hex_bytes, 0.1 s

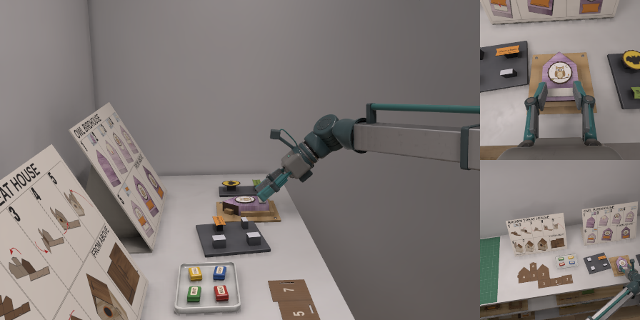R 56 387 1228, -75 66 -5, -6 0 100, 46. Camera 442, 0 24 97, 100 0 0

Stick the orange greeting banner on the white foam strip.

800800800800800800A03
